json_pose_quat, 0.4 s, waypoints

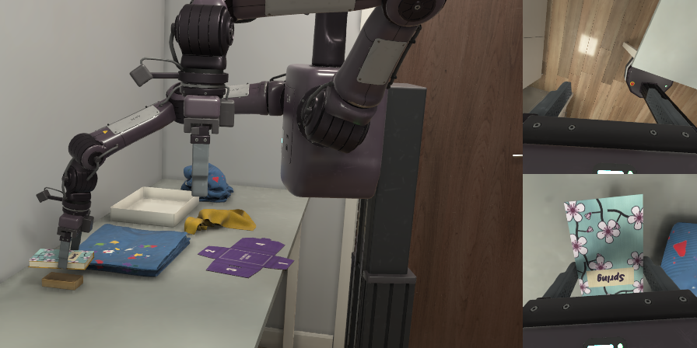R 652 -168 79, 15 -1 -99, -7 -100 0, 90. L 321 466 441, 0 0 -100, 0 -100 0, 110. Base. Camera 314 1321 636, -9 -97 -21, -100 8 5
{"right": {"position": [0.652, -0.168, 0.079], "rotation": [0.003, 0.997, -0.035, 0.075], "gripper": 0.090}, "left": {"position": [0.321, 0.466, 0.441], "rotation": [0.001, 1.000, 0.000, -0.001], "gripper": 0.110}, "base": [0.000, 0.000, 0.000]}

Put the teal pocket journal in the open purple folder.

{"right": {"position": [0.637, -0.164, 0.117], "rotation": [-0.019, 0.961, 0.266, 0.072], "gripper": 0.080}}
